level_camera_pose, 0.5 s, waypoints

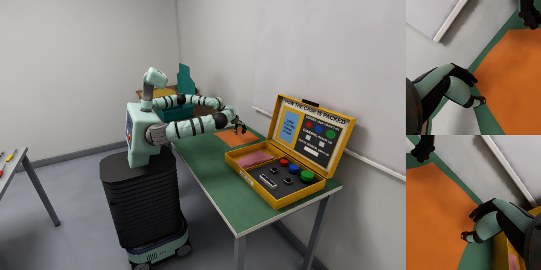R 231 686 1336, -1 100 0, 93 1 36, 35, tips 12 15 104, 18 63 105, 4 63 105. L 176 684 1501, 0 100 1, -94 1 -35, 35, tips 12 -15 105, 18 -63 105, 3 -64 105. Base. Camera 1556, -2 46 89, 100 4 0
R558672584499600500593501536035t500500500i500500500m500500500 L544671625500600501406501465035t500500500i500500500m500500500 B500500500

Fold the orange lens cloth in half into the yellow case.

R565678583500600500590500544036i500501500 L546677622501600501410501456035
